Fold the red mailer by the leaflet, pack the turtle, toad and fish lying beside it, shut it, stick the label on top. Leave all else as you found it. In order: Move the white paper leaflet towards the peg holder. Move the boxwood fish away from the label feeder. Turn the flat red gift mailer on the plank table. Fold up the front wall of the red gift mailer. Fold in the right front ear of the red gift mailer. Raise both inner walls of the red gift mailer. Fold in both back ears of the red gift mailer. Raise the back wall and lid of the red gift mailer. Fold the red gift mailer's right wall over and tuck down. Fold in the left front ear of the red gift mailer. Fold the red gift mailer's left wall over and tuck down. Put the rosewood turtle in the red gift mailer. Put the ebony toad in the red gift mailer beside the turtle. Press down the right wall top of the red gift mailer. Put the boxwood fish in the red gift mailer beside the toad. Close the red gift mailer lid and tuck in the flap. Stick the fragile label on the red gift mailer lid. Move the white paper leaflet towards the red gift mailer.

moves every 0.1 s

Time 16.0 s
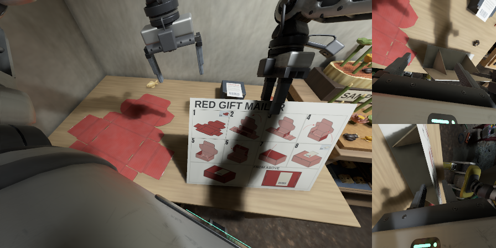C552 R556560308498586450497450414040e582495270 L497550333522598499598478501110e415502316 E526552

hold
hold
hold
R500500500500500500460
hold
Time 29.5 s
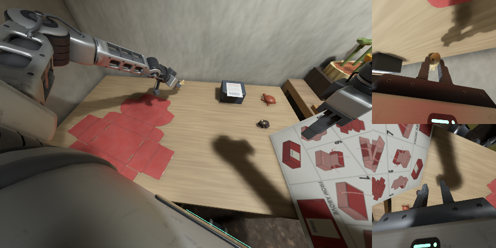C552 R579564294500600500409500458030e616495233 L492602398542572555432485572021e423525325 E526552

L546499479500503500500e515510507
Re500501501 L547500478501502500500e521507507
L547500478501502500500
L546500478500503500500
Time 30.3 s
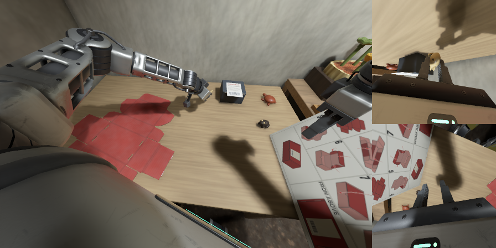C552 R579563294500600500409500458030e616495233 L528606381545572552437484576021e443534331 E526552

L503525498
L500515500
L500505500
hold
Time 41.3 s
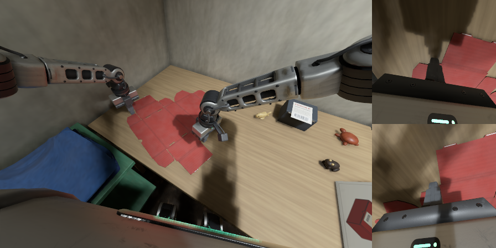C552 R520619320501600500425500434000e574523297 L430619360500600500575500567000e403530303 E510552

L505500499
R499501502500498501500 L502500496500499500500
R503501504500497501500 L502500493500497500500
R506501507500496500500 L503500491500496499500
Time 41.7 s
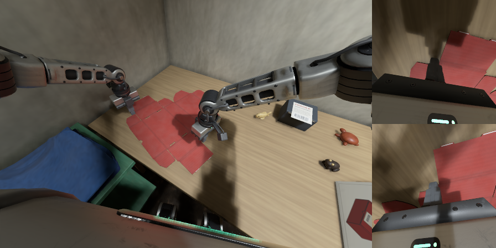C552 R520619321500600500427500432000e575523297 L431619359499600500573500568000e403529302 E510552

R507501508501494500500 L504500488499494499500
R508501510501492501500 L504500486499493499500
R510501512500491501500 L505500484500492499500
R511501513500491501500 L505500482500491499500
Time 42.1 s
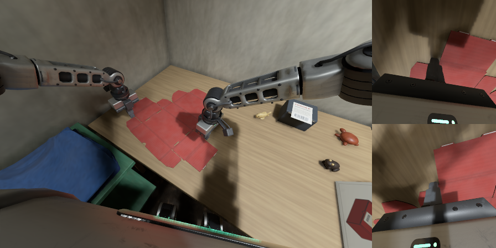C552 R524619325500600499434500425000e577524296 L432619354499600500566500575000e400528300 E510552

R511501514501490500500 L506500479499490499500
R511501515501490500500 L507500478499489499500
R511501515500489501500 L508500477500489499500e488501490
R510501515500488501500 L509500476500489499500
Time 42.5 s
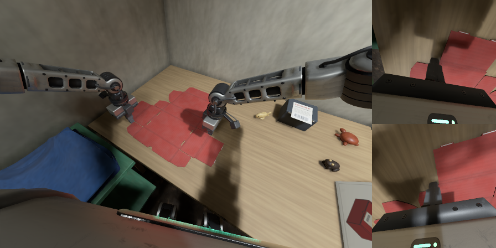C552 R529619330501600500445500417000e579526295 L433619346500600500555500584000e395527295 E510552

R509501516500488501500 L509500475499488499500
R509501517500488501500 L510500476499488499500
R508501517501488501500 L512500476500488499500
R507501516501488500500 L512500476500488499500
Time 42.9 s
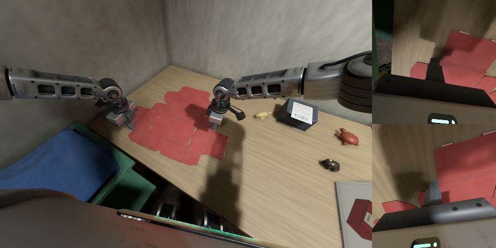C552 R533618337500600499460500408000e580528295 L436618335499600500539500592000e392527292 E510552

R506501515500488500500 L512500476500489499500
R504501514500489501500 L512500478500489499500
R503501513500490501500 L512500479500490499500
R503501512500490501500 L512500481500491499500
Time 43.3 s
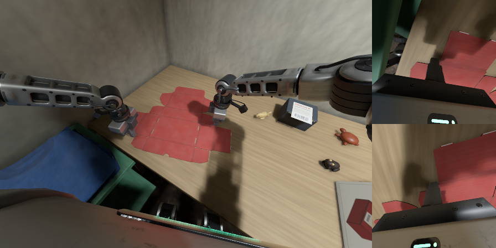C552 R536618344500600500478500402000e578530296 L442618325500600500521500598000e390527290 E510552

R502501511500491500500 L512500483500491500500
R501501510500492500500 L511500485499492500500
R500501508500493501500 L510500488500494499500
R500501506500495501500 L508500490500495499500
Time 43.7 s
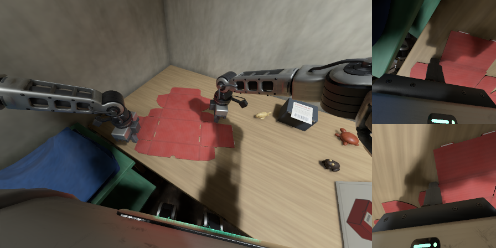C552 R537618348500600500490500401000e576532296 L446618318499600500510500599000e390528290 E510552

R499501504500496500500 L506500493500496499500
R499501503500497500500 L505500496
L503500498500499499500
hold
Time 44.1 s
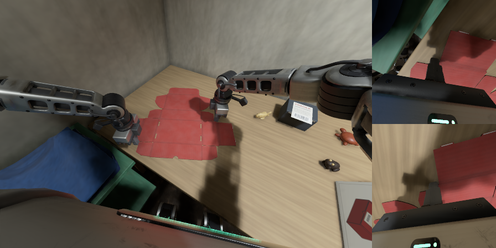C552 R538618349501600500494500400000e575533296 L447618316500600500506500600000e390528290 E510552

R501500502 L499500498
R504498504 L496497496
R506488505 L494487496e490499487
R505478504 L495479496e489498486
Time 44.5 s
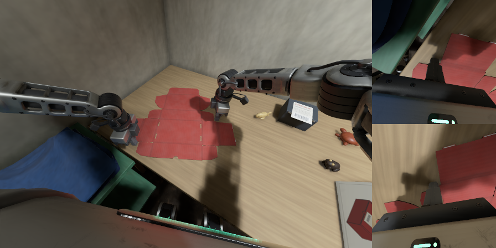C552 R539617350500600500494500400000e576532296 L446616314500600500506500600000e387528286 E510552

R503483503 L497484497
hold
hold
R500500500
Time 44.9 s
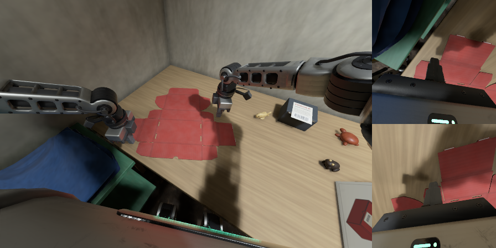C552 R540612351500600500494500400000e577530296 L445612314500600500506500600000e386528284 E510552

hold
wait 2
R498499494501500500540 L501499504501504497500
R496499487501500500540 L502498508503509494500
R495499481501500500540e510488497 L502497510504512492500e496500493
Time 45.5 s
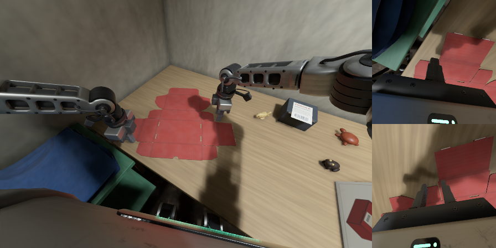C552 R539612349500600501494501400040e579528295 L446612315505600502512498599000e385528283 E510552

R495500478501500500530 L503497512504514491500e494500490
R495500475501500500500 L504497513504515490500
R495500473 L504497512504516490500
R496499472501500500500 L505496512504516490500
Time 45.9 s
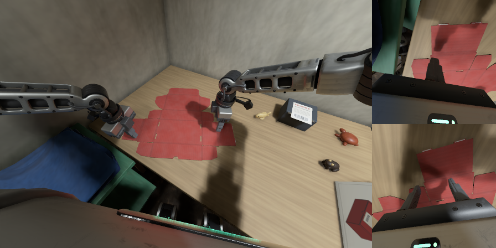C552 R537612338500600502494502400070e584524294 L447611321520598505533488594000e382528279 E510552

R496499472 L506496513504515490500
R495500472 L507496513505515490500
R494500472500500500500 L508496513505515489500
R494500472 L509496513504515489500
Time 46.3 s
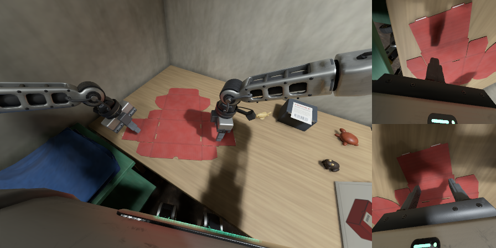C552 R535612325500600504494504400070e588520292 L450609326536593505551476583000e382529278 E510552

R492500473501500500500 L510496513504516490500
R491500474e497491500 L512496513504516490500
R489500474e496493501 L514496513505516490500
R486499475500499500500e495497502 L516497513505515490500
